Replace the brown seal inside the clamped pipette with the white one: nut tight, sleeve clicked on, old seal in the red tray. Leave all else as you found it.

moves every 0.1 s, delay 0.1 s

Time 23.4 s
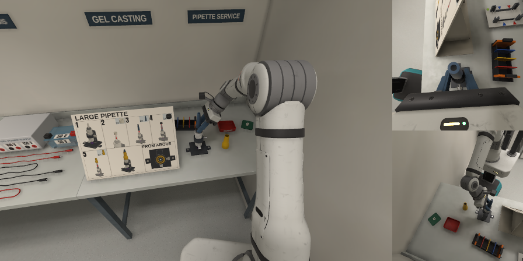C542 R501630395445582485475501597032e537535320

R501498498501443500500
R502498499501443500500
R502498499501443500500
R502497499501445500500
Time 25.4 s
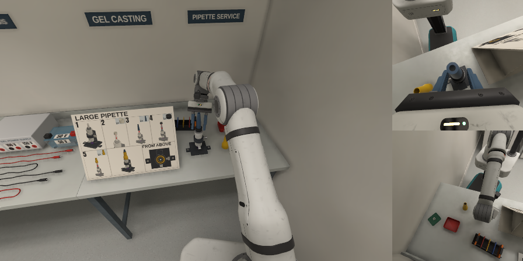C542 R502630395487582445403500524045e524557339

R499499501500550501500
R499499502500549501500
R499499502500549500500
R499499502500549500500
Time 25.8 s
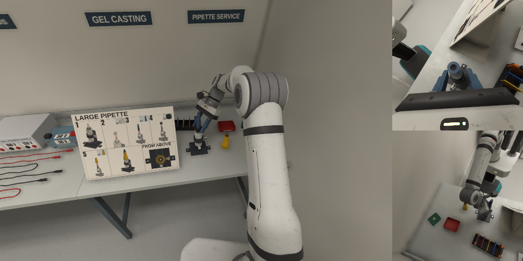C542 R501631395452582468445500583045e534545331

R500499502500549501500
R501500502500549501500
R500500502500549500500
R500499502501548500500
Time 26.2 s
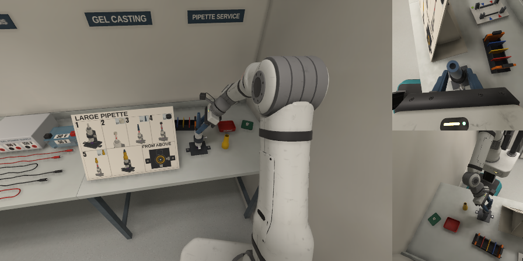C542 R501631396443582508516501599045e537532315

R501499502501547500500
R502500501500542500500
R501500501500534500500
R501500501500523500500
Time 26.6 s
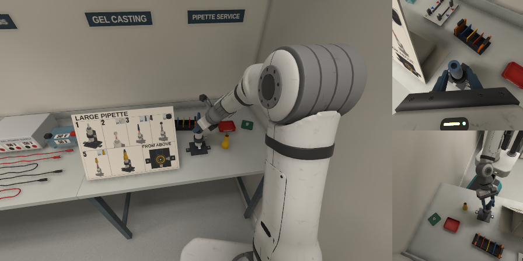C542 R501631397460582542573500568045e535524301

R500500501500514500500
hold
hold
hold
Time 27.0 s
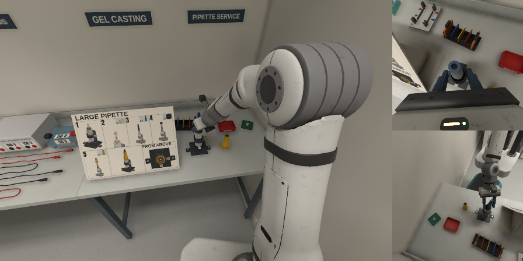C542 R501631397469582548584500554045e532523298

R501499500500500500460
R500499500500499500460
R500499500500494500460
R500500500500488500460
R500500500500478499466
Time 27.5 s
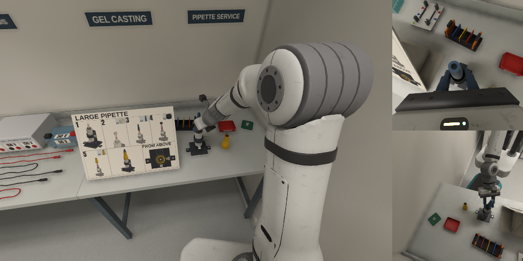C542 R502630397466582546581500559032e533523298

R499500499500467499500
R499500499500456499500
R499500499501447499500
R499499498501443499500
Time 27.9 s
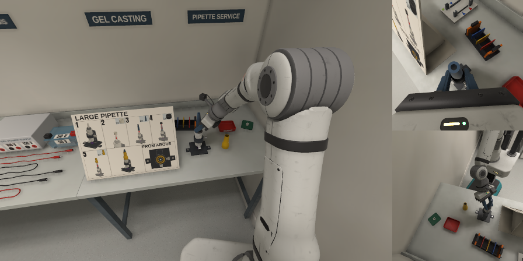C542 R501630396447582521538501593032e536526306

R500499498501443499500
R500499498501443499500
R501499498501443500500
R501499499501443500500
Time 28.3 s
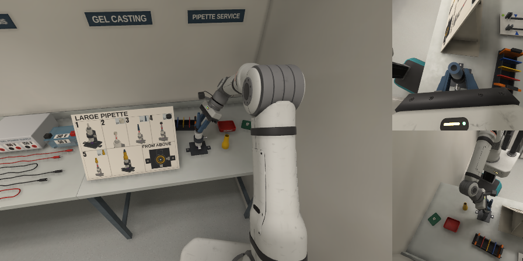C542 R501630395449582474454501589032e536539324

R502498499501443500500
R502498499501444500500
R502498500501445500500
R502497500501453500500
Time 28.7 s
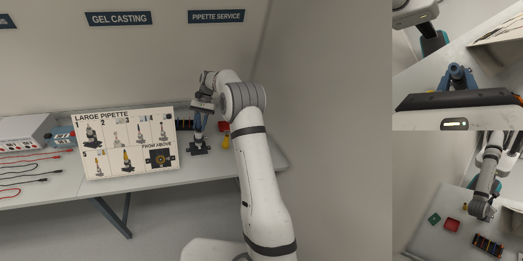C542 R502630394486582444403500525032e527554338

R501497500501464500500
R500497501501476500500
R500497501500486500500
hold
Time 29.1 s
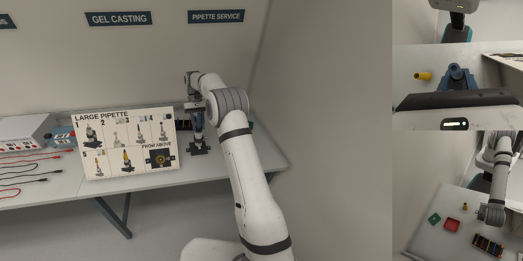C542 R503630395513582444403499477032e519559340

hold
R499498500501500500513
R499499500
R499500500500503500500
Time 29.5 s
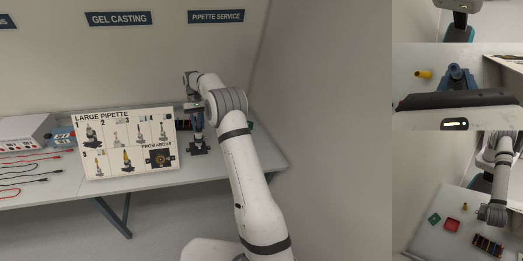C542 R502630395514582445403500475035e518559339

R500501500500507500500
R500501501500517500500
R499499500500528500500
R499500500500538500500
